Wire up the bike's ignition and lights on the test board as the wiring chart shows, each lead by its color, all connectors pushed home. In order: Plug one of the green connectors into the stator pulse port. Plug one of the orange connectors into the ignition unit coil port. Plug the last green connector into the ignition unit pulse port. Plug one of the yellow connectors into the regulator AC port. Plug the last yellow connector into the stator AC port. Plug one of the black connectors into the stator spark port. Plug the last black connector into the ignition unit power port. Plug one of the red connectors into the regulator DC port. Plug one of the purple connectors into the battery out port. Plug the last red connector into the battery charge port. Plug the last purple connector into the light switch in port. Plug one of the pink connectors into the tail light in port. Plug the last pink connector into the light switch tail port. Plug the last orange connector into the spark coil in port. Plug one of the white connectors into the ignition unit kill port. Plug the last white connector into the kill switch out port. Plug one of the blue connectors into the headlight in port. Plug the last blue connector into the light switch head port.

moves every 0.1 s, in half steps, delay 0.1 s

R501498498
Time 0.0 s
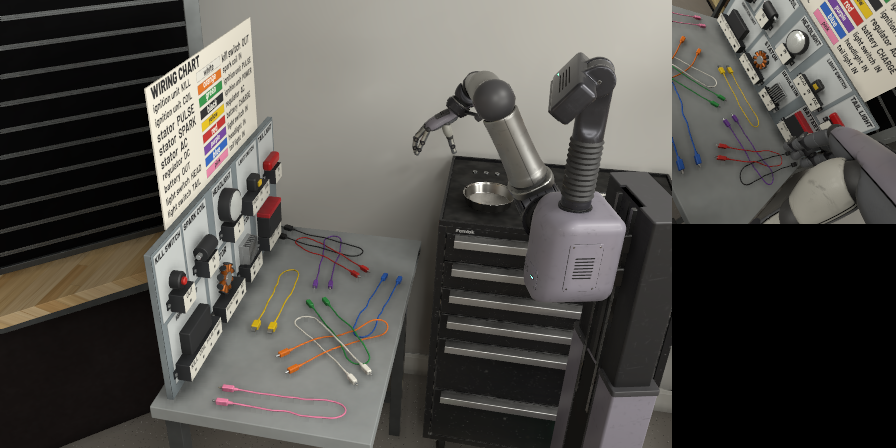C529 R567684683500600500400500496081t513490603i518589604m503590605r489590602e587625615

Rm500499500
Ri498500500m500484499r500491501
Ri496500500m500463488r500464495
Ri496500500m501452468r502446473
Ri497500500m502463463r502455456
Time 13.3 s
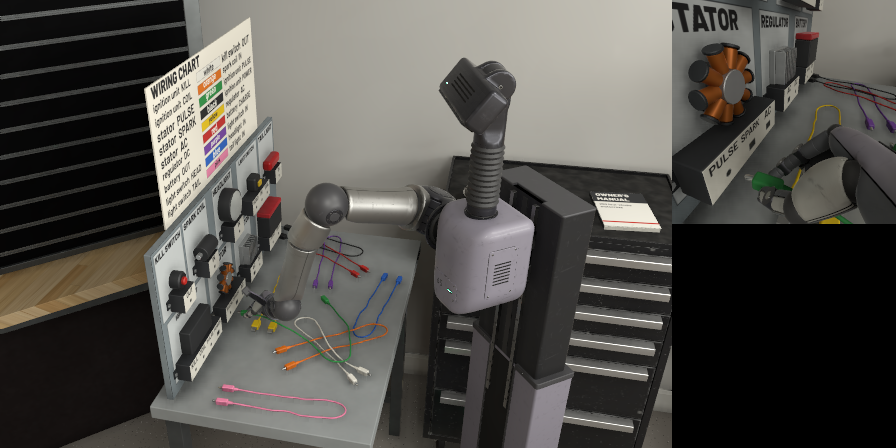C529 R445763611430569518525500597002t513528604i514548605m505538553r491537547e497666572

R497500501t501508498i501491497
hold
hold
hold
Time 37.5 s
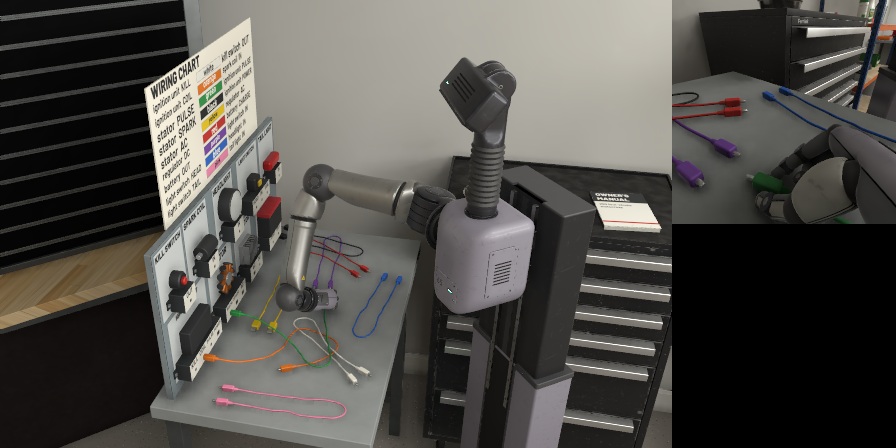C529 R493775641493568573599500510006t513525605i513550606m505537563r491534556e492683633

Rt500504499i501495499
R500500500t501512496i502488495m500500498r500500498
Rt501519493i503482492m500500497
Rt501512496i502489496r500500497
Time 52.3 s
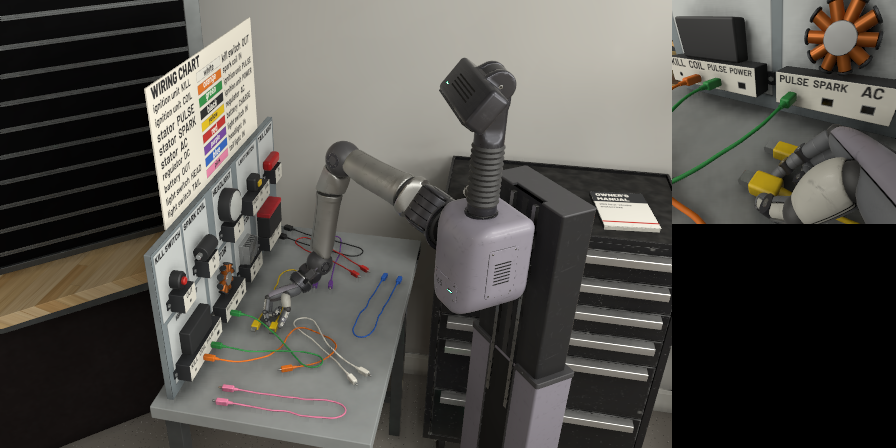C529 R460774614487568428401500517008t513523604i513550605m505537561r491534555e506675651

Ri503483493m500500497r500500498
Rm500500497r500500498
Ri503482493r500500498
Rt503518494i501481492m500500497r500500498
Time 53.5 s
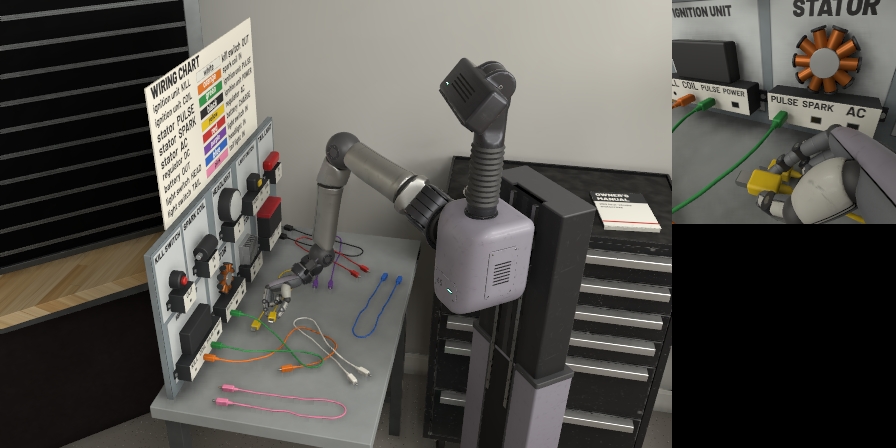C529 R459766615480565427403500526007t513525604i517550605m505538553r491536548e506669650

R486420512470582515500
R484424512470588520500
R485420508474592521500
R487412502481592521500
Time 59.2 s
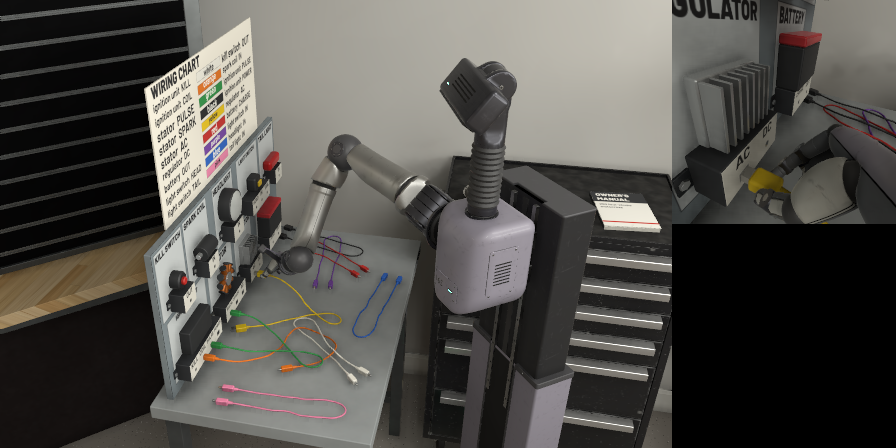C529 R452764657434574515522500597006t515525604i514550605m505538553r491536547e507671651

R485500500500506500500
R483500501499508502500
R483500501
R485500501
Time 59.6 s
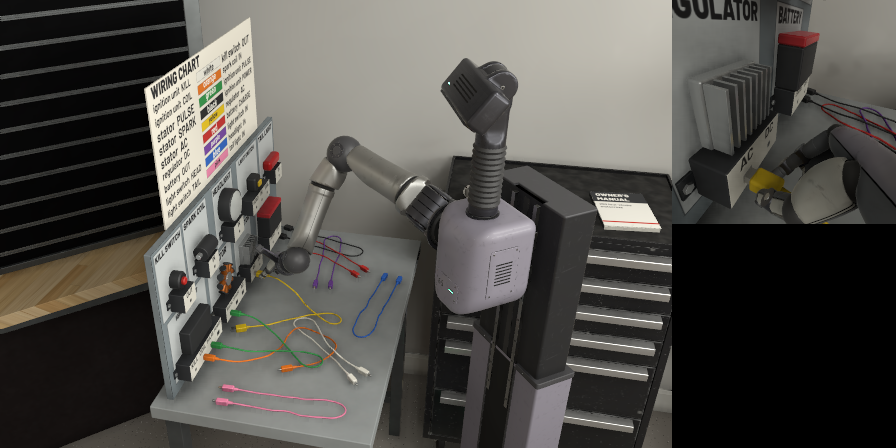C529 R451764657435574517526500597006t514525604i513550605m505538553r491536547e506672651

R487500502502502501500
R487500500
hold
hold
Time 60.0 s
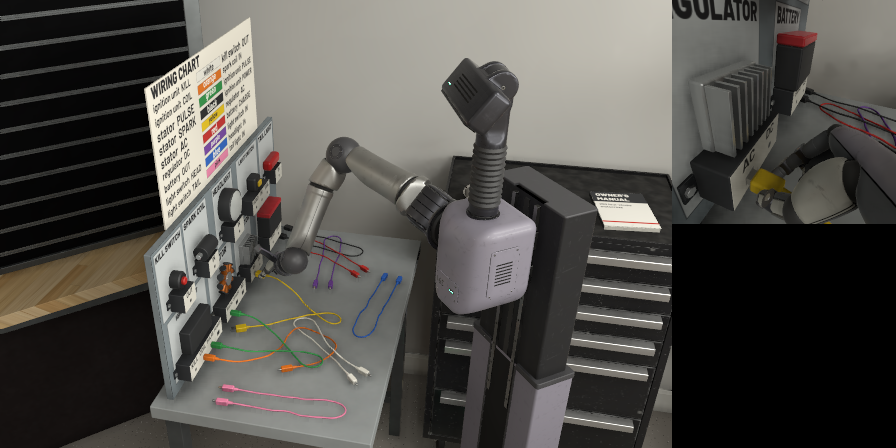C529 R450764657435574519528500596006t513525604i513550605m505538553r491536546e505672650

hold
R487500502499504502500
R483500501499508502500
R480500502499510502500
R479500501500510500500
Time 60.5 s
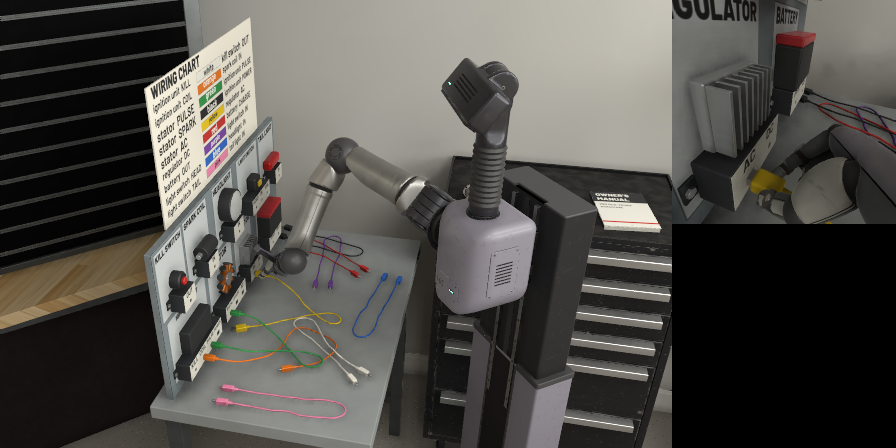C529 R450764657436574520529500596006t513525604i513550605m505538553r491536546e505673650

hold
R480500502
hold
Rt506534482i508464478
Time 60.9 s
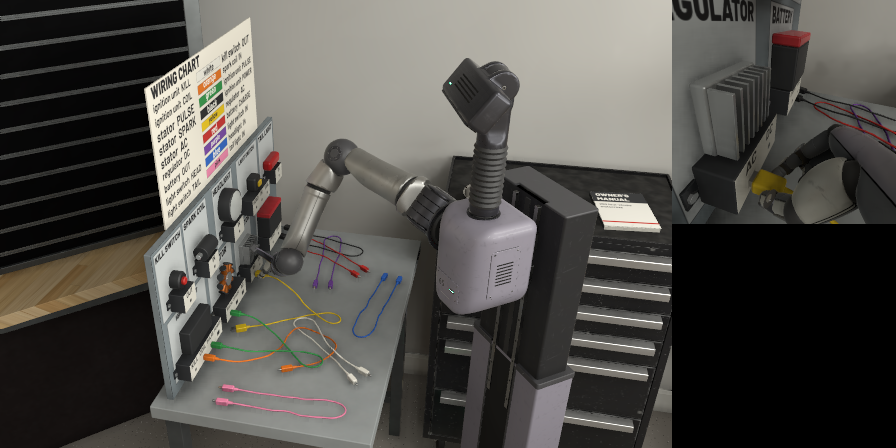C529 R449764657437574523534500594005t511526604i513551605m505538553r491536546e504673649

hold
hold
hold
R494502500t507530486i508466480
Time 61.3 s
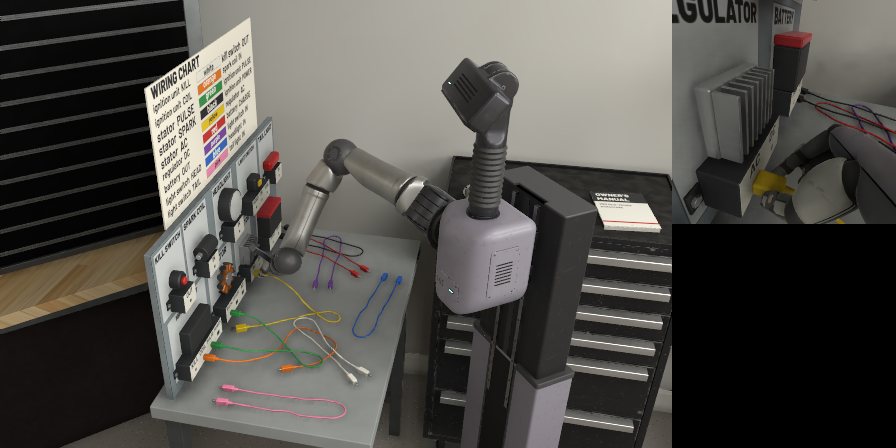C529 R448764658437574523534500594005t510527603i513551606m505538553r491536546e504673649

R496502499t503515495i503483493
R500502500t500499500i500501500
R503500499t500498500i500502500
R511486497t500497500i500502500
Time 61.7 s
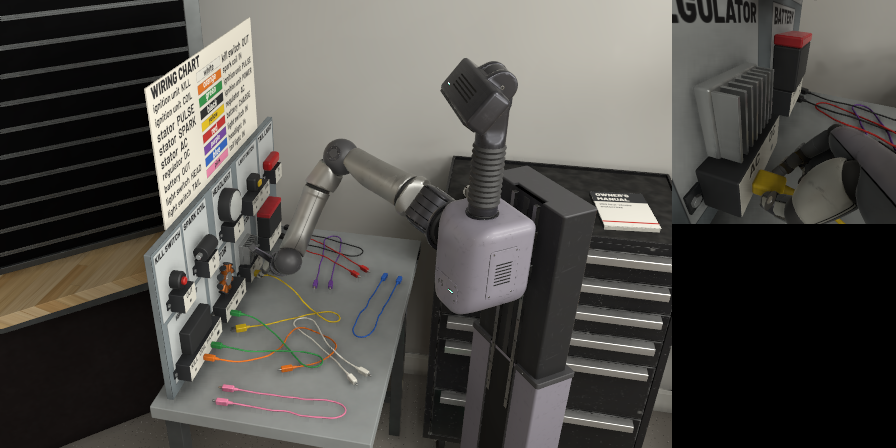C529 R448764658437574523534500594007t510525603i513553606m505538553r491536546e504673649

R521468492t500497500i500503500e525482521
R535442484501496503500t501491500i500509499m500500502r500499503e536462524
R543426470501490504500t502491501m500499506r500498505
R543436445501476509500t502494501m500498506r500498507
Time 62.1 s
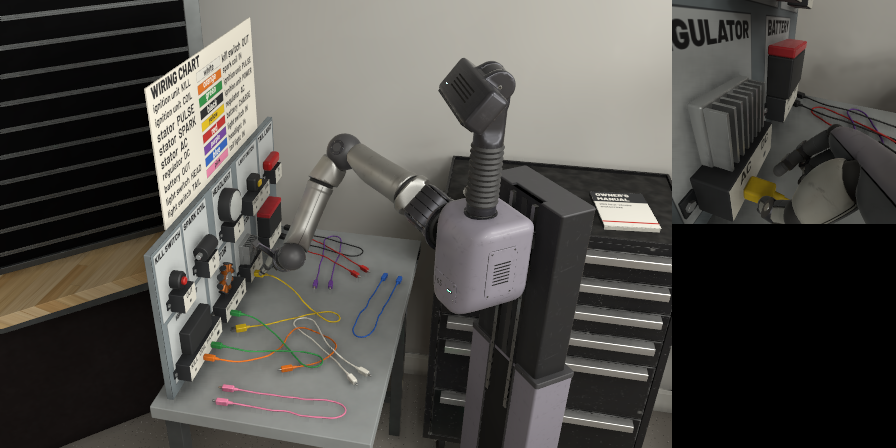C529 R452758657436574522532500595016t510520603i513559605m505538554r491535548e507670651

R533460418505462512500t502498501m500499506
R517496394504454514500m500500504r500500504
R503522379503452516500m500501503
R492540374501452517500
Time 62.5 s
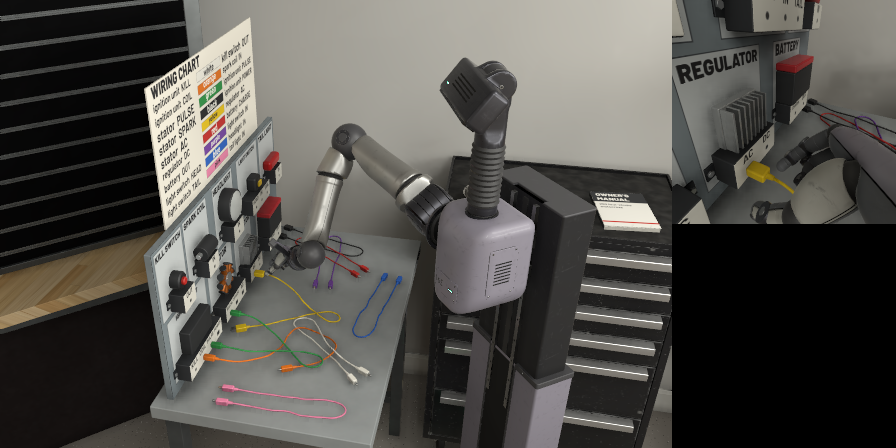C529 R456753644428569510513500599021t512516604i513563605m505536561r491534554e510664651

R488546374499454516500
R486548382499454516500
R483548396497454516500
R480550420496458513500
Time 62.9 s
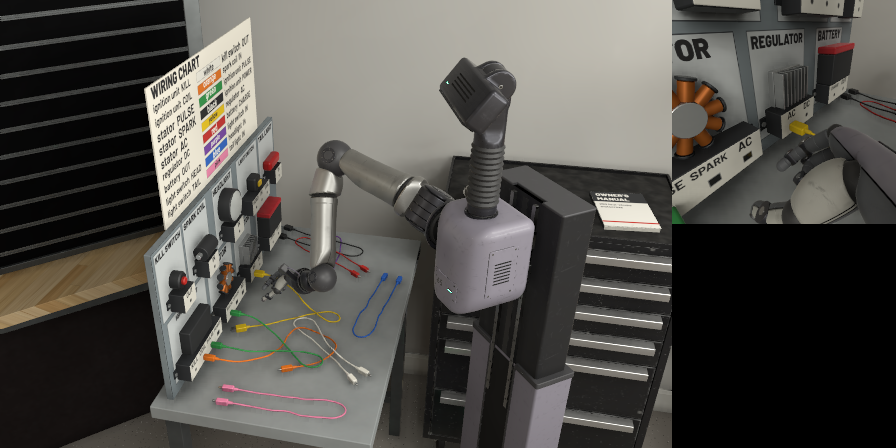C529 R454759624422562491488499599022t512516605i513563605m505537562r491534555e501672645

R478548445496464511500
R479542468
R483534482
R489520490500494500500
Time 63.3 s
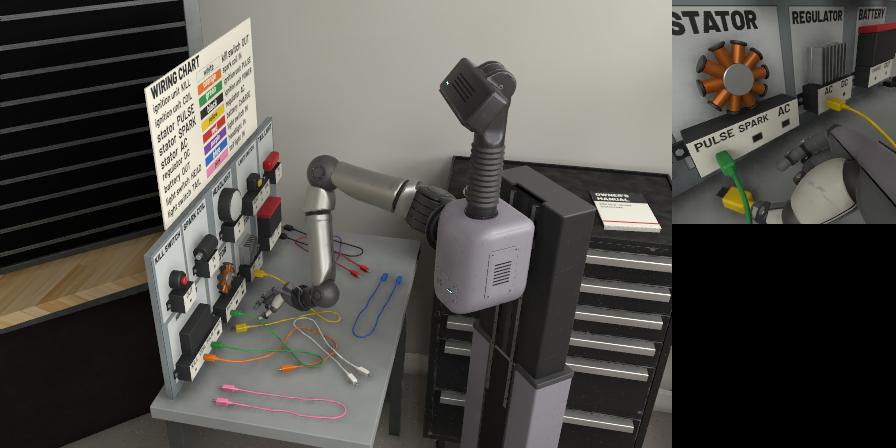C529 R451767615422557476471500596022t512516605i513563605m505537562r491534555e495678637

hold
hold
hold
hold
hold
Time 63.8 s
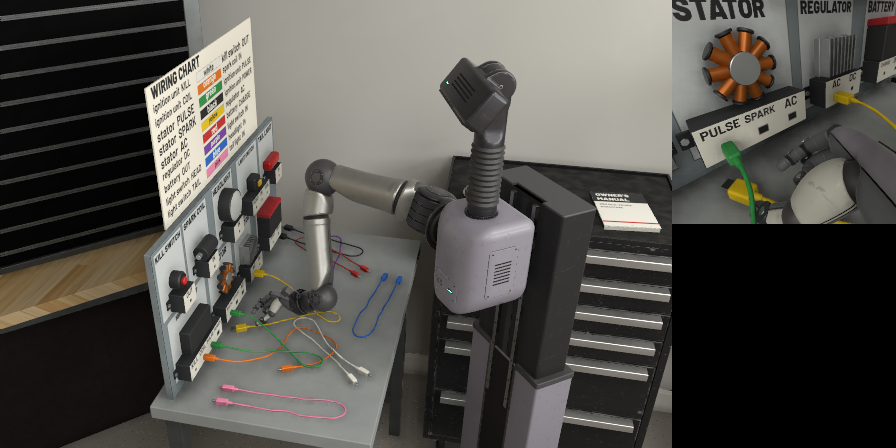C529 R449769614422558475469500595022t512516605i513563605m505537562r491534555e493680635

hold
R500498500
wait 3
R490494497
R481490494
R466486489
R458488487
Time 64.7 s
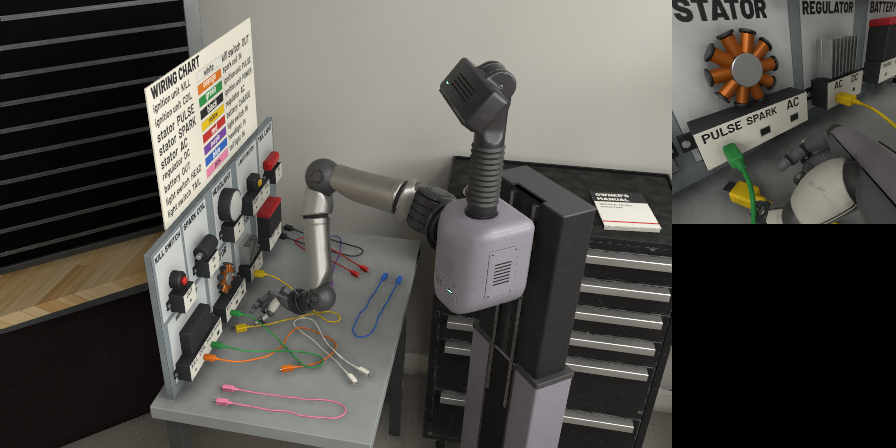C529 R448768614422558475469500595022t512516605i513563605m505537562r491534555e494680635

R460504487
R471520491
R483532494500502500500t501501500
R492534498
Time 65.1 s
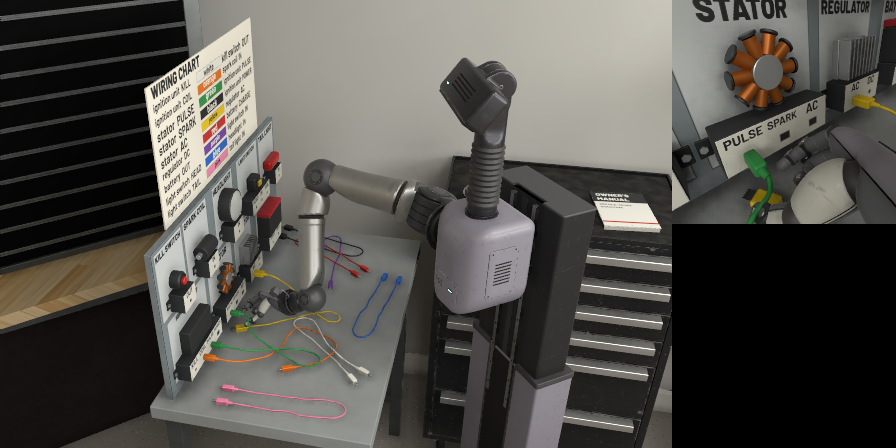C529 R442768612422558475469500595023t512515605i513563605m505537562r491534555e492680633

R496528499
R501522498t501501500
hold
hold
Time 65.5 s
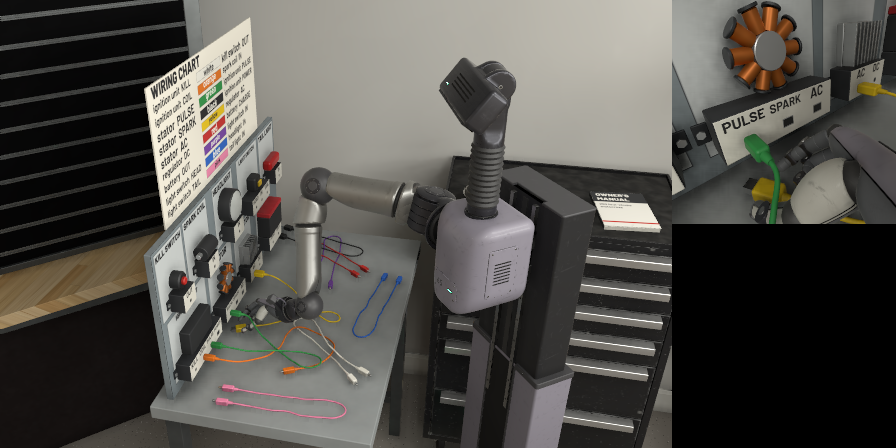C529 R441773612422557476470500595022t513516605i513563605m505537562r491534555e491684630

hold
hold
Rt500504500i500497501
Rt500505500i500496501
R501498498t500505500i500496500
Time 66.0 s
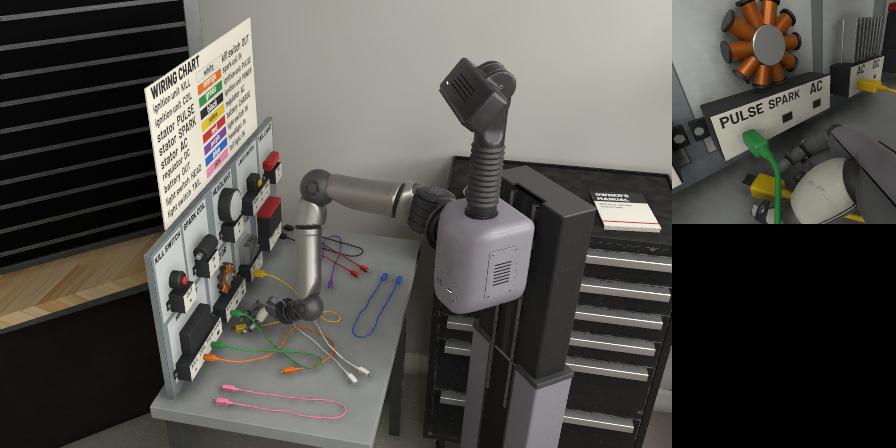C529 R441774612422558476470500595019t513518605i513562605m505537562r491534555e491684630

Rt500505500i500494500
Rt500504500i500494500
Rt500504500i500495500
Rt499504500i500494500
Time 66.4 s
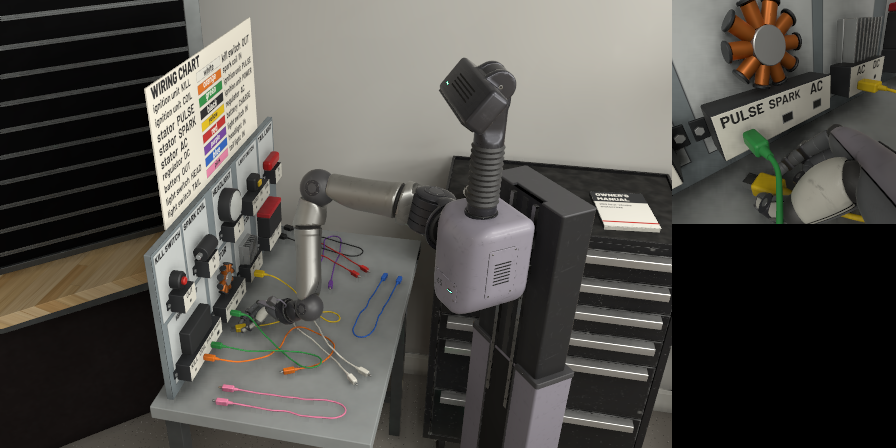C529 R441774612422558476470500595011t513523605i513556606m506537562r491534555e491684629

Rt499505500i500494500
Rt500502499i500497499
Rt501511497i502489496m500500499r500500499
Rt501519494i503481493m500500497r500500497
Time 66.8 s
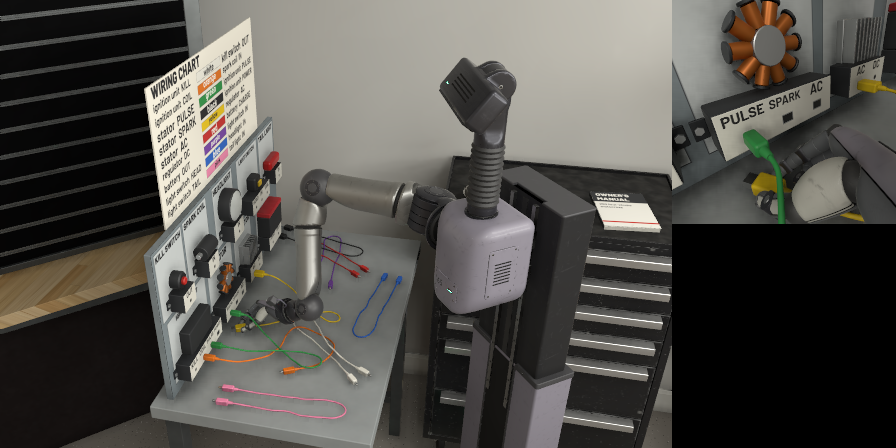C529 R441774612422558476470500595008t513524605i513553606m506537562r491534555e491684629

Rt502523492i504478491
Rm500500497
Rm500500497r500500498
Rr500500498
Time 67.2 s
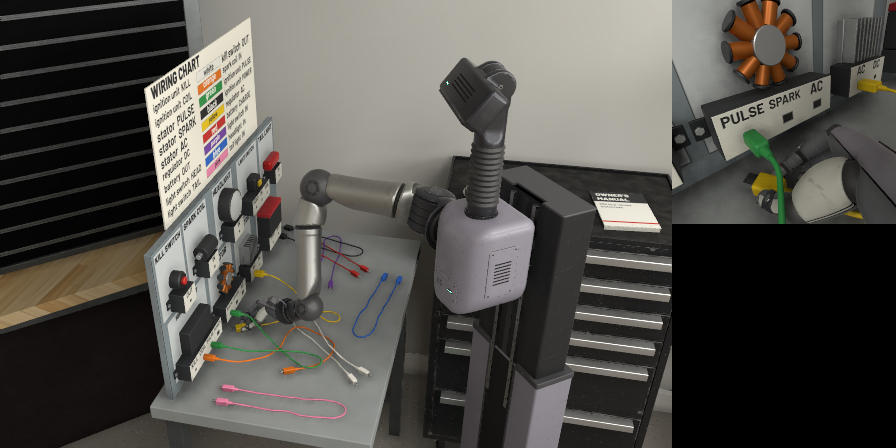C529 R441774612422558476470500595006t512526605i513552605m506537559r491534552e491684629

Rm500500497r500500498
Rr500501498
hold
Rm500500498r500501498
R504498499
R514496502
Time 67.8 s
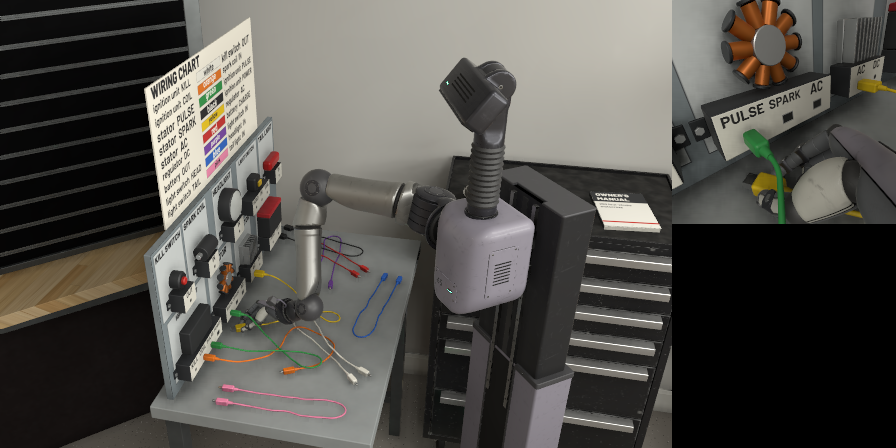C529 R441774612422558476470500595006t512526605i513552606m506537555r491535549e491684629

R525494506m500501498r500501499
R541492511
R553490517
R564486529
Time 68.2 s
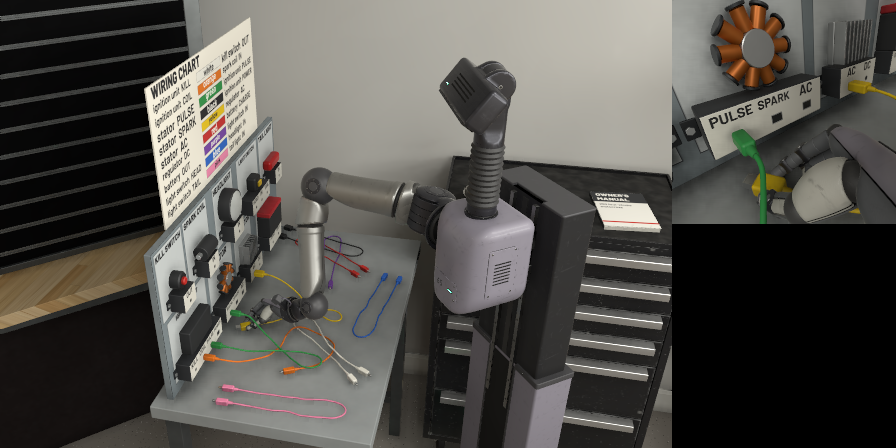C529 R445773613422558476470500595006t512526605i513552606m506538553r491536547e491684631

R567480539
R555468537
R541456528499502502500
R534442526499516502500
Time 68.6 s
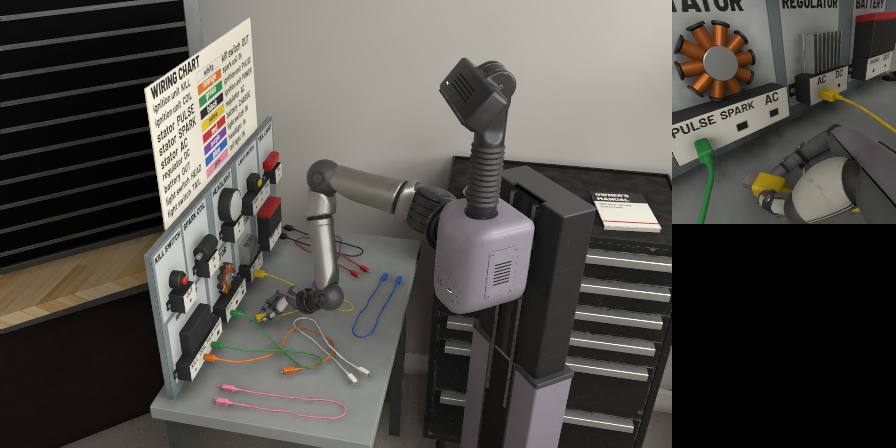C529 R454770619422558476470500595006t512526605i513552606m506538552r491536547e494681637

R535436528500534500500
R539436536498554499500
R536446543500566500500e527496534
R507472544500566500500e510508516
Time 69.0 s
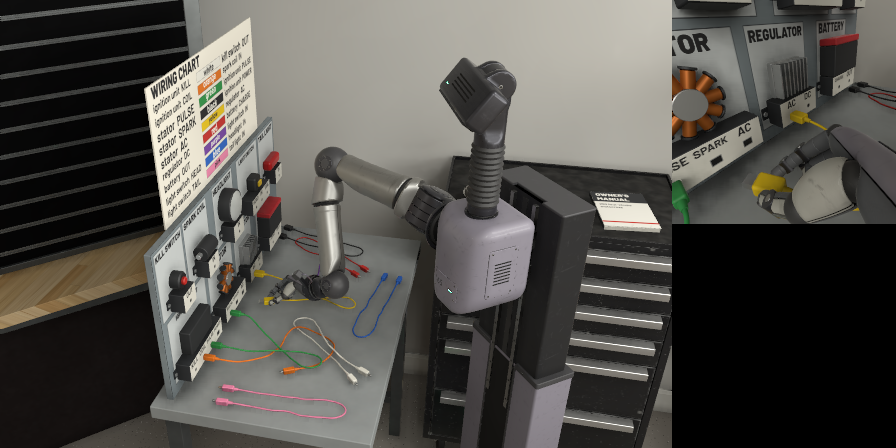C529 R460760625419557490488500599006t512526605i514552606m506538552r491536547e499676643

R471500539500558500500
R443518532500540500500
R436528522
R445524514500510500500
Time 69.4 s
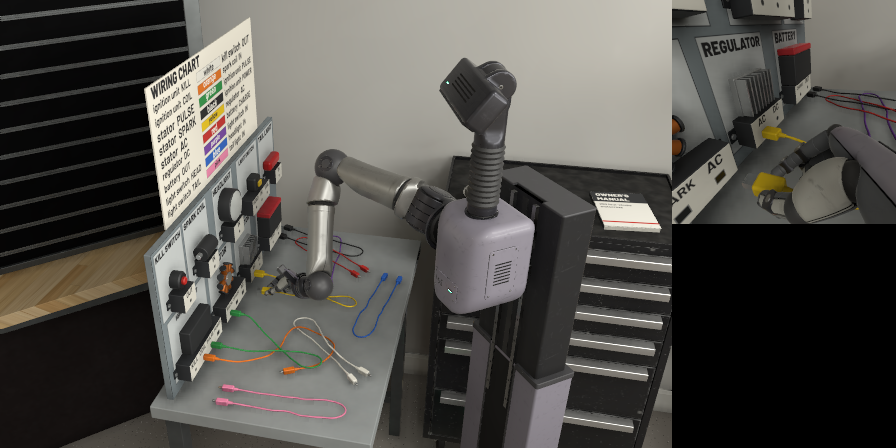C529 R455760632419557514518500598006t512526605i514552606m506538552r491536547e499678644

R462520509
R477510505
hold
hold
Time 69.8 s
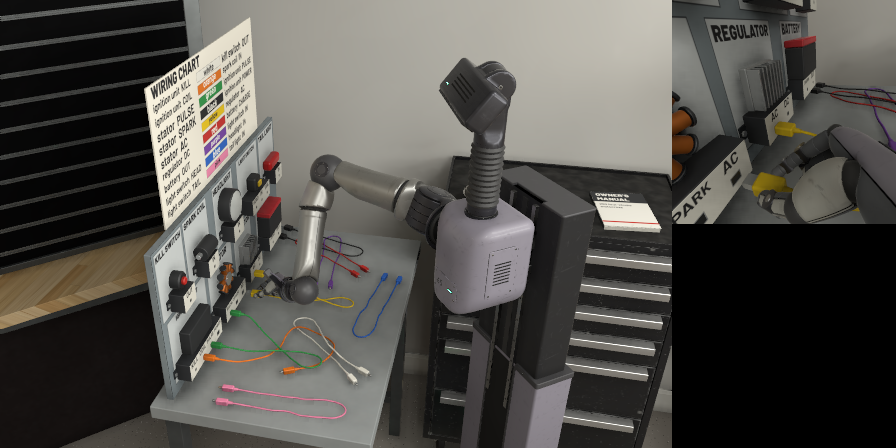C529 R449763634420557517521500598006t512526605i514552606m506538552r491536547e497680641

hold
hold
R497498497499504497500
R490496497499506497500
R489496496499506497500
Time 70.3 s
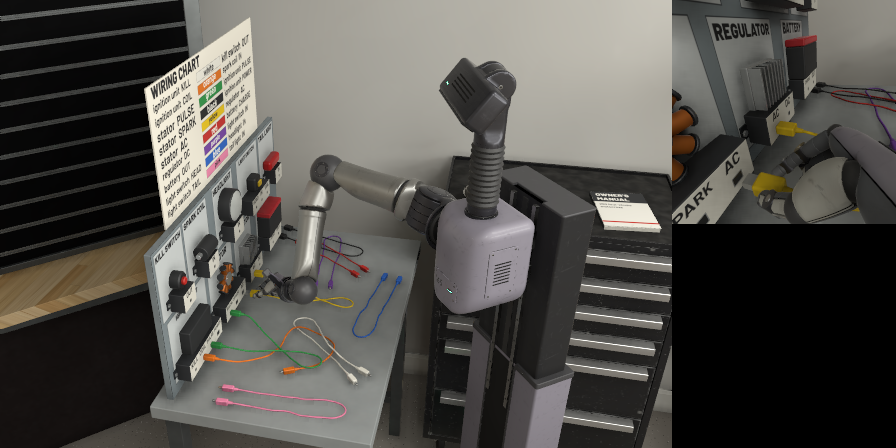C529 R448763634420558517521501598006t512526605i514552606m506538552r491536547e496680640

R490496499
R491498501
R491498501
R491498501
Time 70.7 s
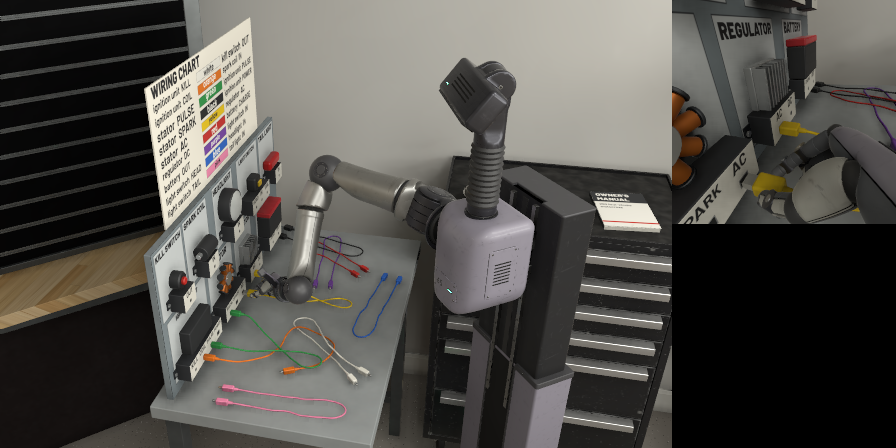C529 R447763634421559519524501597006t512526605i514552606m506538552r491536547e496680640

R491498501
hold
hold
hold
